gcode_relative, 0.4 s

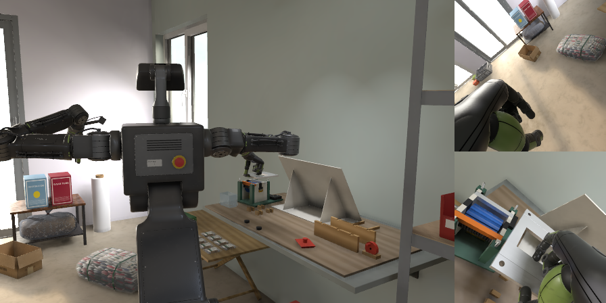R 399 -482 176, 0 1 -100, 33 -95 -1, 26, tips 17 19 107, 17 75 108, 6 45 63, -10 43 56, -22 42 51. L 330 328 309, 0 1 -100, -94 -34 -1, 9, tips 15 -29 124, 15 -64 125, 7 -44 74, -10 -40 66, -22 -39 60. Base. Camera -1391 128 571, 96 -25 -14, -26 -97 0

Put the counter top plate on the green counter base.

T1 G91 G1 X73.5 Y-3.0 Z-1.3 A0.3 B-0.6 C4.2 S10.1
T2 G91 G1 X0.0 Y0.0 Z0.0 A0.0 B0.0 C0.0 S9.2
